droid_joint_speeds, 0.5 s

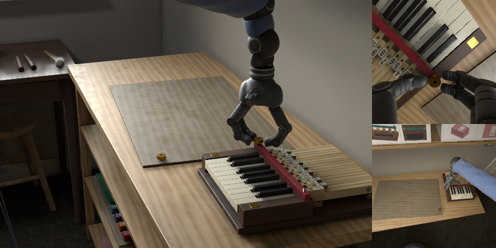R joints 112 51 -132 82 -68 17 -11, 826 -568 76, -1 0 -100, -64 77 0, 29, tips 0 -26 159, 15 25 160, -15 25 160. Torso joints 678. Base. Camera 174 -1884 714, 30 88 -37, 94 -33 -1

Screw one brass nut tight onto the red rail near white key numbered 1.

[0.15, -0.09, -0.30, 0.05, 0.21, 0.11, -1.76, 0.81, 0.000, 0.000, 0.000, 0.000, 0.000, 0.000, 0.000, 0.000, 0.000, -0.001, 0.000, 0.000, 0.000]
